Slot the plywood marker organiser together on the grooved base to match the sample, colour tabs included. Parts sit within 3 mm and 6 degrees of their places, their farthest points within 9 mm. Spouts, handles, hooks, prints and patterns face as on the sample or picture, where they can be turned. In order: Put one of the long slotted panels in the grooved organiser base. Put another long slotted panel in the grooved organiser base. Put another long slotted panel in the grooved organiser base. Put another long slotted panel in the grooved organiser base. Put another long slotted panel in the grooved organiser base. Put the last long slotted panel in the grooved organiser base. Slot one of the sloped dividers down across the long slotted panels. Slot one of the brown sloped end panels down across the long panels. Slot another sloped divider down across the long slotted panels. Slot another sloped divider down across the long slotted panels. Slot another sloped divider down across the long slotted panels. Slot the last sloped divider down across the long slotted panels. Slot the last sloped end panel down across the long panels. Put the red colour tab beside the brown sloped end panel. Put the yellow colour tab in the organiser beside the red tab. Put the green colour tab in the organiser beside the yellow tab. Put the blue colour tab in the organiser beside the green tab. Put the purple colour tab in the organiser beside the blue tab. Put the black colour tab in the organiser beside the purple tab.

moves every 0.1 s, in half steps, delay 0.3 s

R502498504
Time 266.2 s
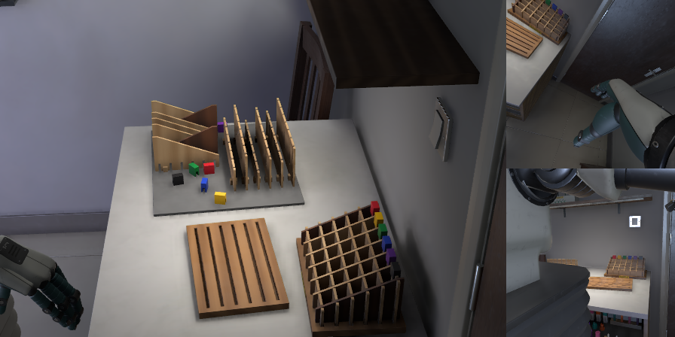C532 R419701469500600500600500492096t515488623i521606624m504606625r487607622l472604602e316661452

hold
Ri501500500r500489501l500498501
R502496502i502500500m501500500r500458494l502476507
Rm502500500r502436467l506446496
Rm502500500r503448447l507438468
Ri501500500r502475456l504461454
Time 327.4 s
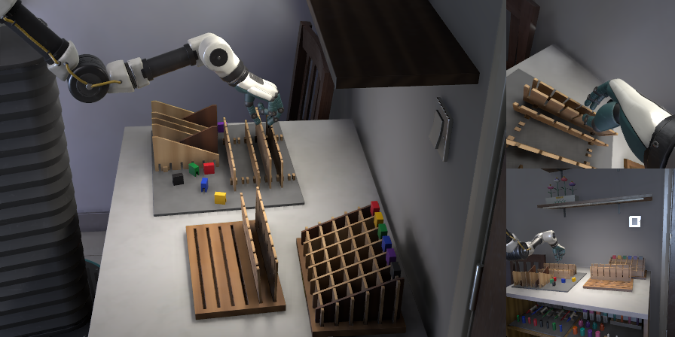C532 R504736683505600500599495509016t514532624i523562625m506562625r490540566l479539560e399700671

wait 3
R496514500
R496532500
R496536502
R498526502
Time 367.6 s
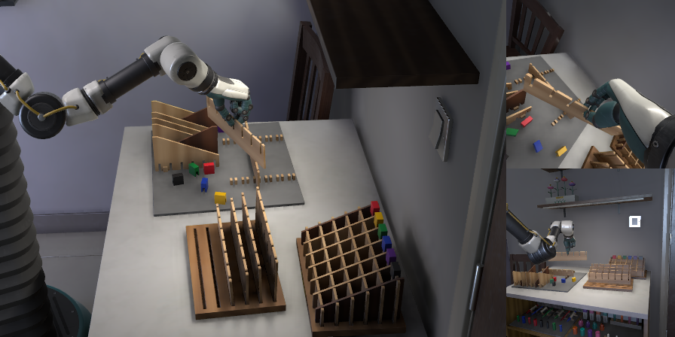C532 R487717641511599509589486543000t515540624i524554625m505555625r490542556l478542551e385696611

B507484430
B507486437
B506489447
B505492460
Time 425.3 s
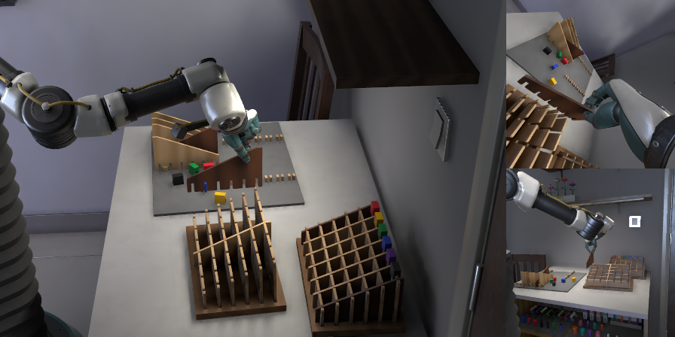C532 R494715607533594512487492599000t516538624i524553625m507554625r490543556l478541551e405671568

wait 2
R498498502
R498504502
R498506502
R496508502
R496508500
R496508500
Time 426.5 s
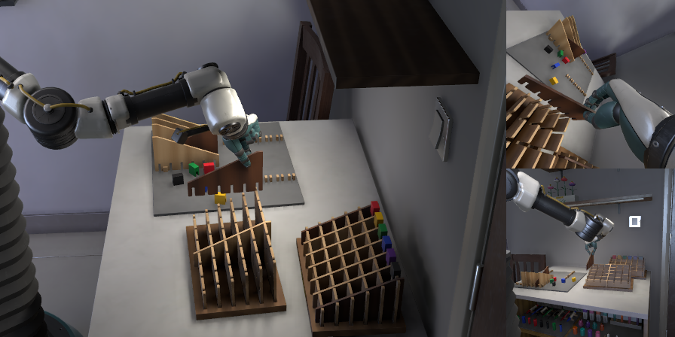C532 R494719607533594512487492599000t515538624i524553625m507554625r490543556l478541551e405672570

R498510502
R498510502
R496510502
R496510502
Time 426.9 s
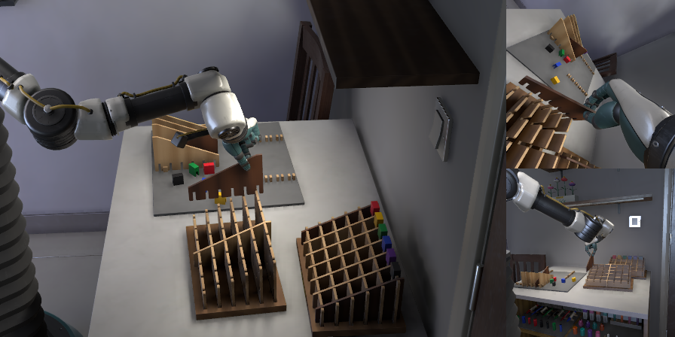C532 R494721607533594512487492599000t515538624i524553625m507554624r490543556l478541551e405673571

R496510500
R498510500
R498506500t504515495
hold
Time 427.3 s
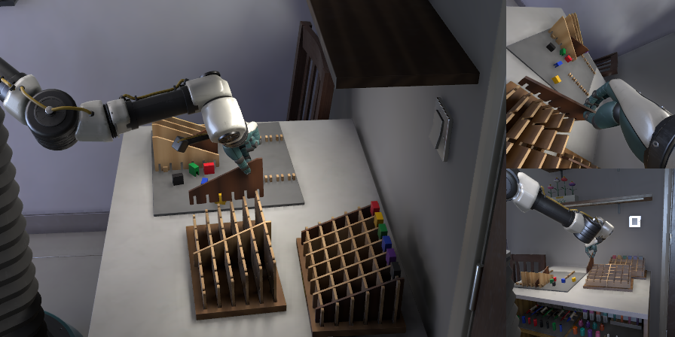C532 R494724607533594512487492599000t515538624i524553625m507554624r490543556l478541551e405674572

hold
R496498500
R496502500
R496506502
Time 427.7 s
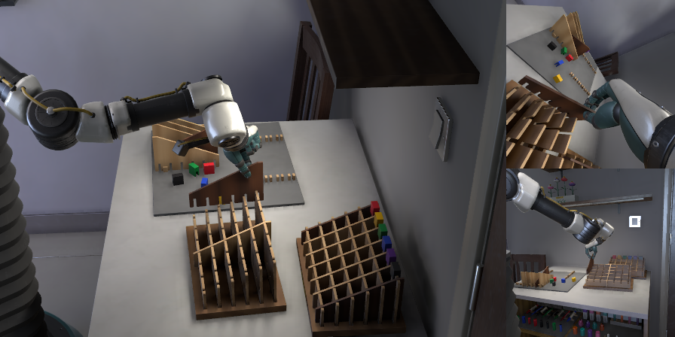C532 R494725607533594512487492599000t516538624i524553625m507554624r490543556l478541551e405674572

R496510502
R496510500
R496510500
R498510502
R498510502
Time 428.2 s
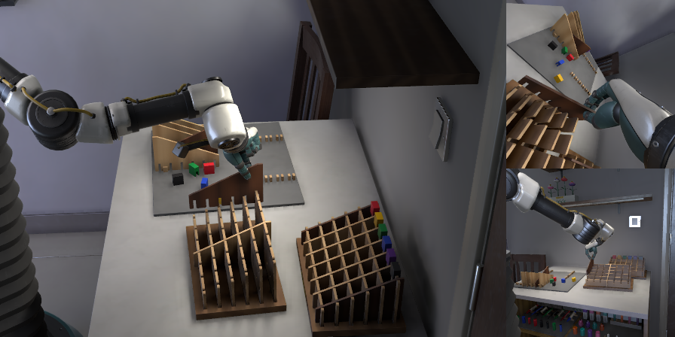C532 R494727607533594512487492599000t516538624i524553625m507554624r490543556l478541551e405675573

R496508500
R496508500
R496510500
R496510502
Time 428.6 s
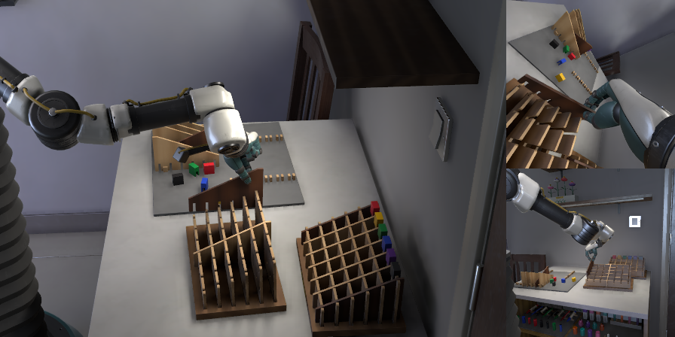C532 R494730607533594512487492599000t516538624i524552625m507554625r490543556l478541551e406676574

R496510500
R496508500500500498500
R496508500
R496508500
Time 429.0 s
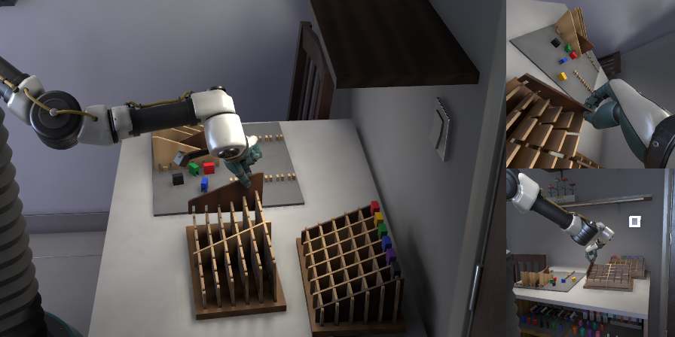C532 R494732607533594512487492599000t516538624i524552625m507554625r490543556l478541551e406676576

R496506502
hold
hold
hold
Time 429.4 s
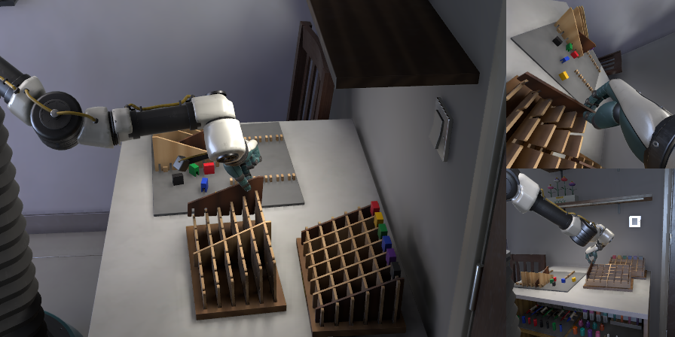C532 R494734607534593512487492599000t516538624i524553625m507554625r490543556l478541551e406677576

R496496500t502510497i498493498m499496498
Rt501502499i500498499m500499499
R498494500t500498500i500502500m500502500
R498492500t500497500i500504500m500504500
Rt500494500i500508500m500507500r500500501l500500501
R494488500t500494500i500508500m500506500r500498504
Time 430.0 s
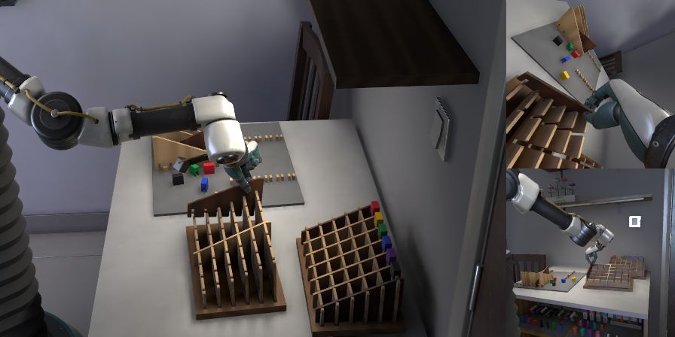C532 R494735607534593512487492599003t516537624i524554626m507555625r490543556l478541551e406677577

R486476497500500502500t500497500i500506500r500499503l501498505
R478466493496500504500i500502500m499502500r500498507l501499503
R470474489492500508500l501497504
R465490487487500513500r500500504l501498503
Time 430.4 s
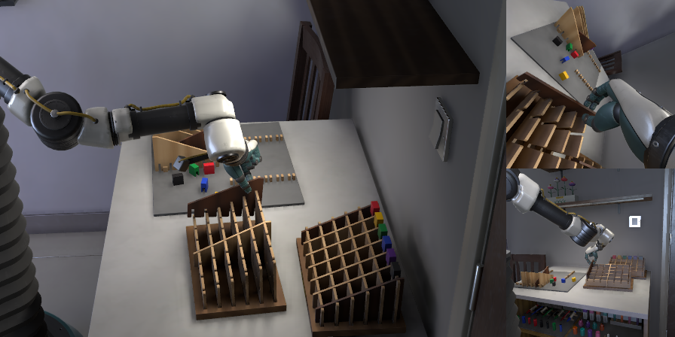C532 R494733606533594512487492599016t515531624i524562626m507562625r490541559l478541553e405677574

R463500488485500515500r500500502
R467502487485498515500r500500502
R471508487487498515500l500501501
R478510493490500510500
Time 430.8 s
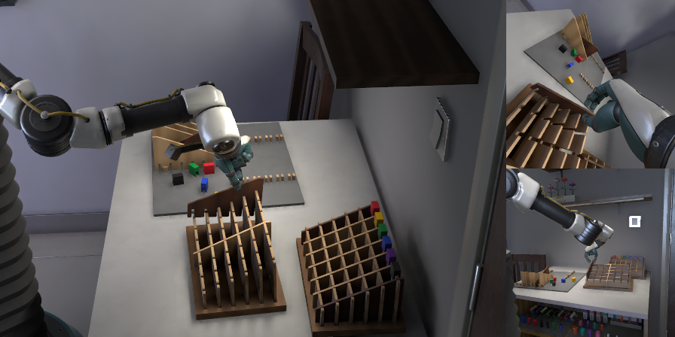C532 R487730604526597504488499599016t515531624i524562626m506562625r490541564l479538557e402676569

R486508497494500506500r500500501l500501501
Rl500500501
Rm500500501
hold
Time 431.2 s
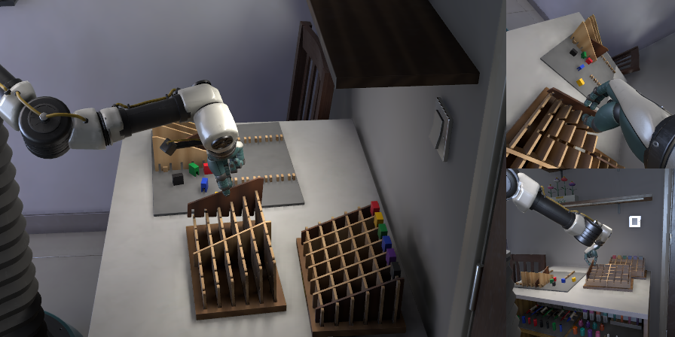C532 R483733601518598497487505599016t515531624i524562626m506562625r490540566l479539559e402677569

hold
R498502500
R498508500
R496510502
R496510502
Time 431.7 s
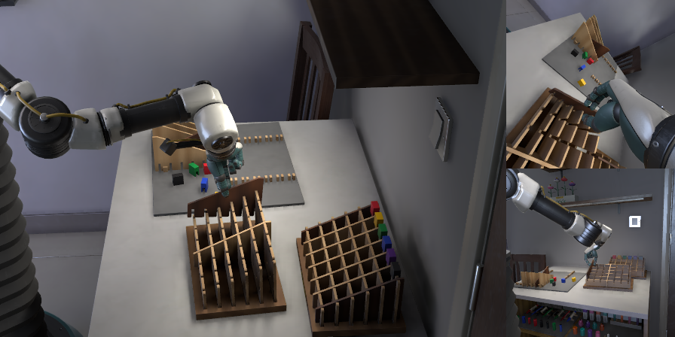C532 R483733601518598497487505599015t515531624i524562626m506561625r490540566l478539559e402677569

R498510502
R498510502m500502501
R498512502m501504501
R498512500m501504502
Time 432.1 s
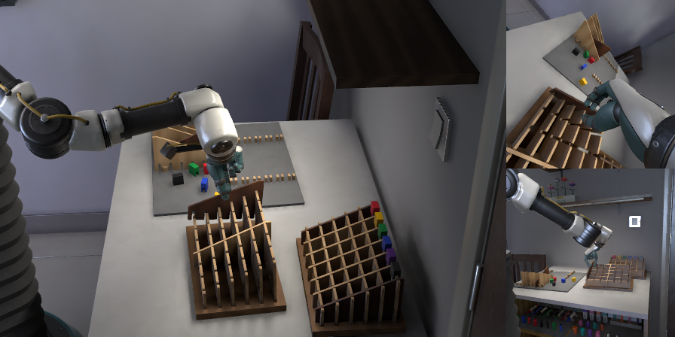C532 R483735601518598497487505599015t515531624i524562626m506560624r490540566l478539559e402678570

R498510502m501505502
R496510502
R496510502
R496510502m500505502
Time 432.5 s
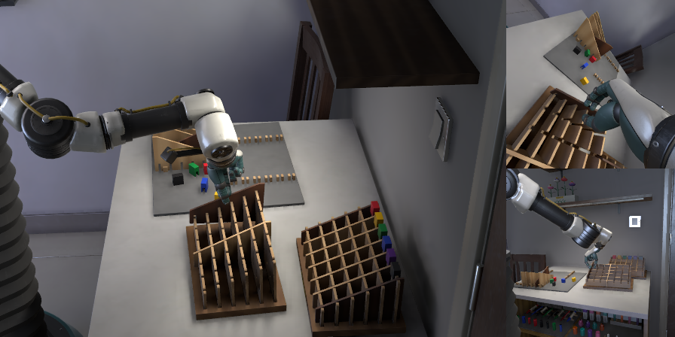C532 R483738601518598497487505599015t515531624i524562626m507561625r490540566l478539559e402679572

R498512502
R500512502
R500512502m500506503
R500512504
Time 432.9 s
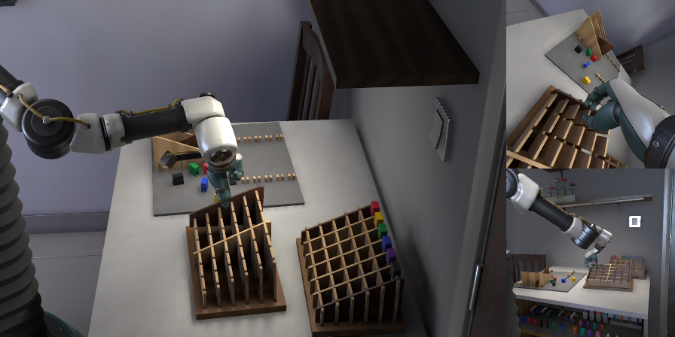C532 R482740601518598497487505599015t515531624i524562626m507561624r490540566l478539559e402680573

R500512504m499506503
R500514504
R500496502m499508504
hold
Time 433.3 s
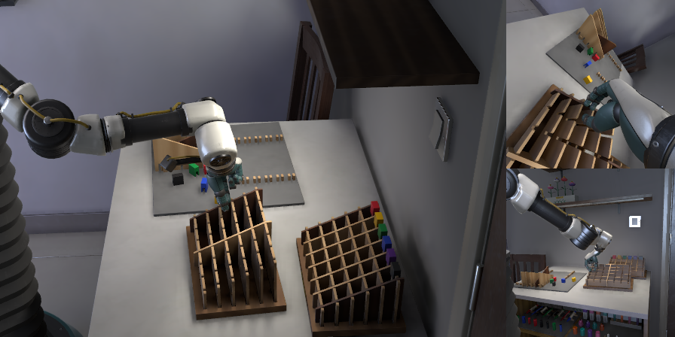C532 R482742601518598498486505599015t515531624i524562626m506560624r490540566l478539559e402680574

R502498502m500508504
hold
Rm500507503
hold
